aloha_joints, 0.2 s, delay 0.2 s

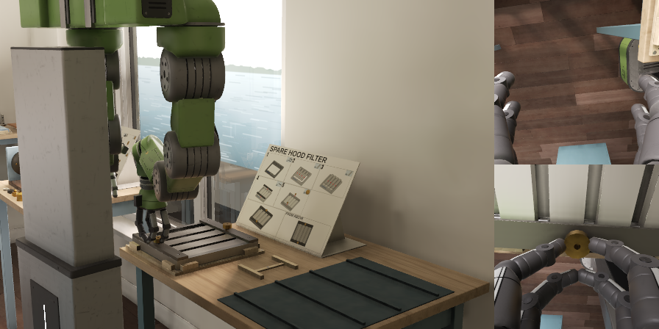R joints -69 6 41 53 137 124 -65, 253 244 63, 0 0 -100, 0 -100 0, 21, tips 18 -17 146, 18 19 147, -18 7 142, -18 -4 142. L joints 62 -16 67 63 119 149 134, 269 553 148, 0 0 -100, -23 -97 0, 126, tips 18 74 147, 18 -74 147, -18 -74 147, -18 74 147. Torso joints 791. Base. Camera -679 -1223 626, 65 74 -20, 75 -66 0
[1.081, -0.287, 1.169, 1.092, 2.085, 2.592, 2.341, 1.00, 0.018, 0.074, 0.147, 0.018, -0.074, 0.147, -0.018, -0.074, 0.147, -0.018, 0.074, 0.147, -1.197, 0.109, 0.714, 0.916, 2.388, 2.159, -1.129, 0.16, 0.018, -0.017, 0.146, 0.018, 0.019, 0.147, -0.018, 0.007, 0.142, -0.018, -0.004, 0.142, 0.791, 0.000, 0.000, 0.000]

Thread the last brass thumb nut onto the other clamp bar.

[1.081, -0.286, 1.169, 1.091, 2.084, 2.593, 2.341, 1.00, 0.018, 0.074, 0.147, 0.018, -0.074, 0.147, -0.018, -0.074, 0.147, -0.018, 0.074, 0.147, -1.192, 0.229, 0.556, 0.958, 2.386, 2.165, -0.232, 0.04, 0.018, 0.002, 0.138, 0.019, -0.008, 0.135, -0.018, -0.006, 0.136, -0.018, 0.008, 0.135, 0.791, 0.000, 0.000, 0.000]
